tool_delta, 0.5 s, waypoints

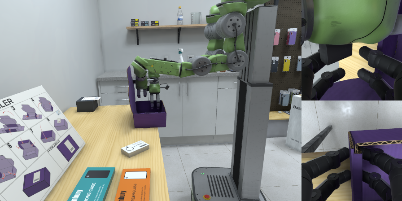R 14 370 1211, 0 100 -7, 1 -7 -100, 5, tips 18 -9 144, 18 13 144, -18 14 144, -18 -7 144. L -62 279 1223, -2 74 67, 0 67 -75, 18, tips 19 17 146, 18 -16 146, -18 -17 147, -18 17 146. Base. Camera 404, -1 26 97, 100 4 0

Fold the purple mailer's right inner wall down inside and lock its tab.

R500500501500500500495t500504498i500493497m500491497r500510495 L502528518500496495501t500500500i500500500m500500500r500500500 B500500500
